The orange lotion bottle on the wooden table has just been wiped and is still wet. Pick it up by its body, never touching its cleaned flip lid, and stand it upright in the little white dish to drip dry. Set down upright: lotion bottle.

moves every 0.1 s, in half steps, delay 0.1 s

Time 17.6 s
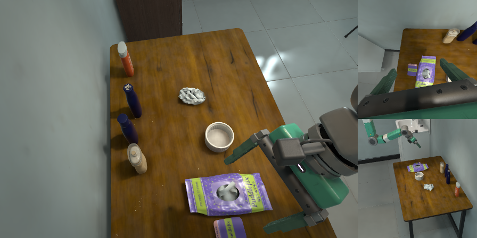C562 R525593266449584479457496590110e636570262

hold
B500498501
B500491504
B500482507
B500473511
B500465514
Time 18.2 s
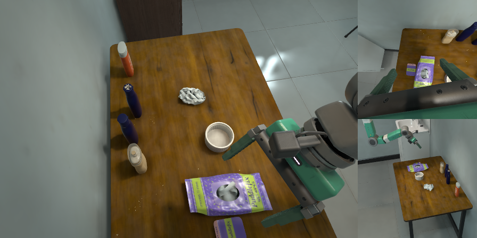C562 R524593269449584478456496590110e635570265

B499456518
B498450520
B498443523
B497438525
B495434527
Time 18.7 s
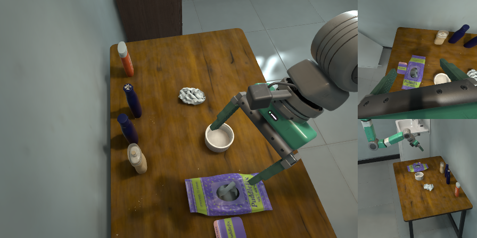C562 R520593286451584475449496586110e631570288

B494431529
B492430529
B490429529
B489430528
B488432528
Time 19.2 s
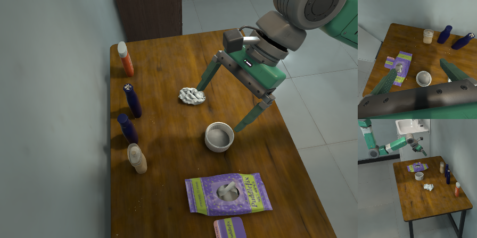C562 R516593311454584470440496580110e626570324

B487435528
B486440526
B486444524
B487451520
B488458518
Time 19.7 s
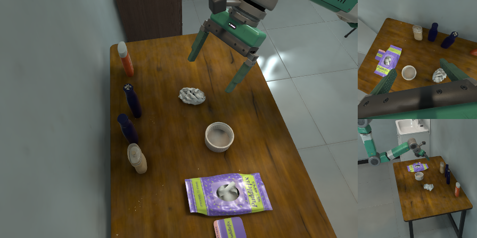C562 R513593333457584465433496574110e620570358

B490466515
B492473512
B494482508
B496490504
hold
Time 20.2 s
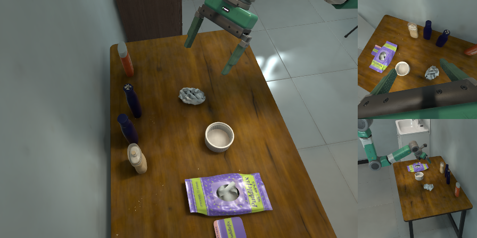C562 R512593344459584464430496571110e618570375

hold
hold
R500504500
R500514500e500514500
R500530500e500532500
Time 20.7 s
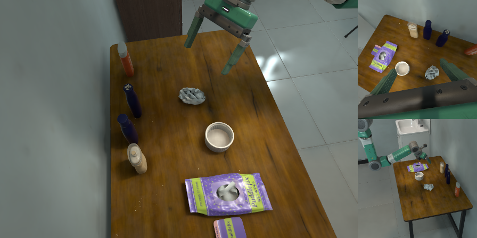C562 R512593344459584463430496571110e618570376

R500546500e500546500
R500554500e503548501
R500554500e503546501
R500550500e502544499
R500546500e502544499
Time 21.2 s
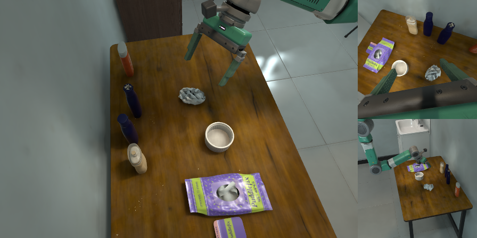C562 R512605344459584463430496571110e618580376

R500544500e500544500
R500542500e500544500
R500542500e500544500
R500540500e500544500
R500532500e496544500
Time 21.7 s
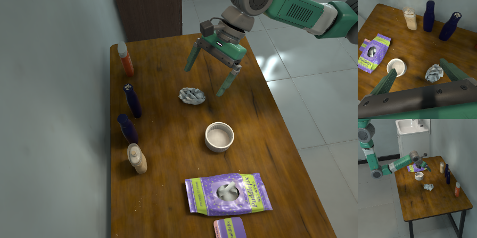C562 R512616344459584463430496571110e618591376

R500520500e496532500
R500506500
hold
hold
hold
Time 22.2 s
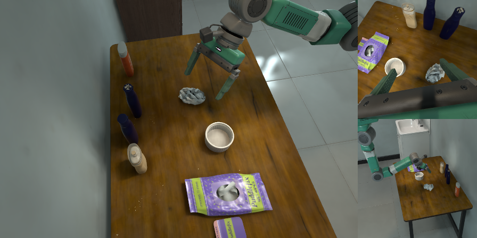C562 R512620344459584463430496571110e617597376

R485502518497506502487
R468504539494512506500
R449504562492520510500
R438506574488524512500
R428504582488528515500
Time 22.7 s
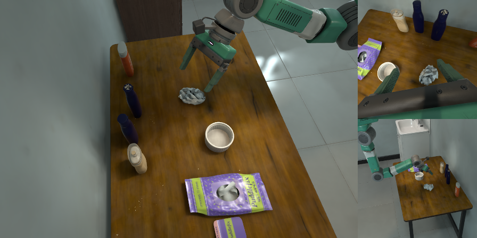C562 R503620354450579464439497579097e615597377

R427504583488528515500
R427506580489528516500
R426506581489528516500
R424506582492528517500
R423504581492528517500
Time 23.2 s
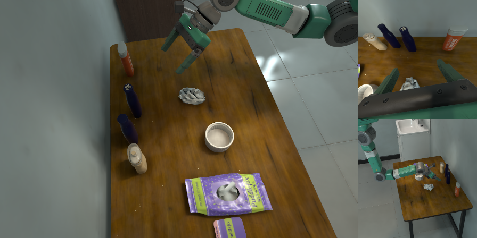C562 R486622372435569470457499590097e610597380

R422504579494528518500
R420506576494528518500
R424506568494526518500
R430504558495524515500
R443504540497520511500
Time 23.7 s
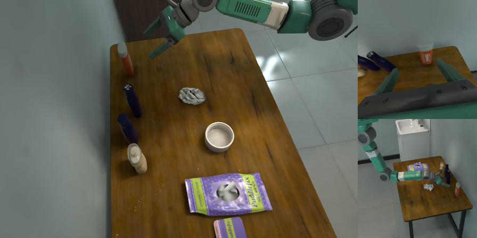C562 R467623391420557483479500598097e600595384

R455504523499514510500
R475504509
hold
hold
hold
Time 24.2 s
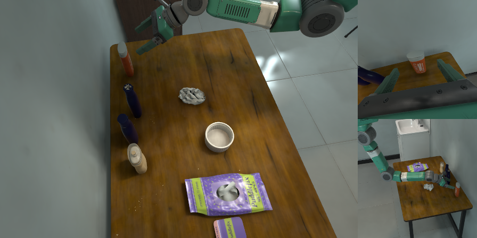C562 R459624396416553489487500599097e593593385

R485518495500502500500
R468538494
R448560492
R438572491
R440572490e423460520
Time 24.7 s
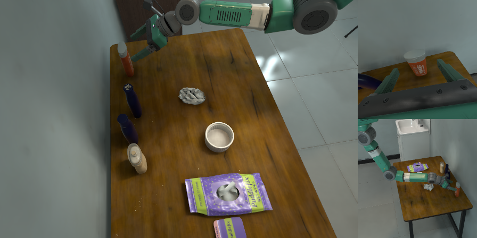C562 R452633394416553490488500599097e588590386

R447562490500500500484e424456519
R464548499
R476532499
R488516500
hold
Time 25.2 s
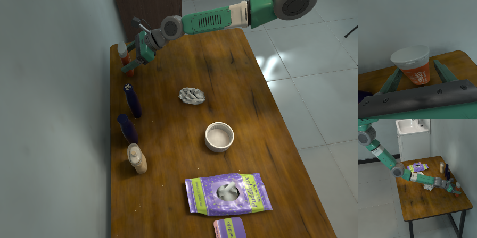C562 R441645393416553490488500599081e570580389

R500500500
R502500499500500500470
hold
hold
hold
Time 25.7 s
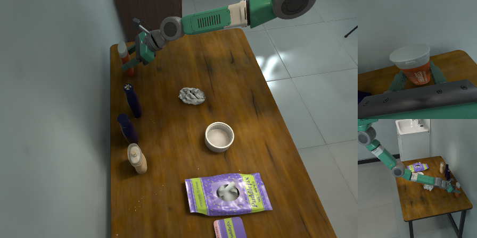C562 R442645393416553490488500599054e570580389

hold
R500500500500500500496
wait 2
R500476500
R499450498
R502420496
R512408488
R535418469
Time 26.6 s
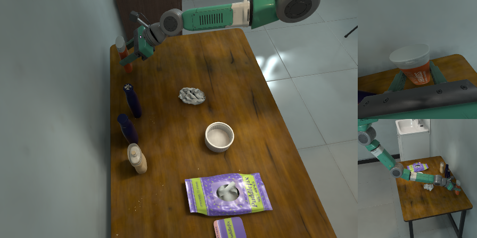C562 R442634392416553490488500599054e576585387

R559440447
R576462429
R579474426
R579482426
R576488425
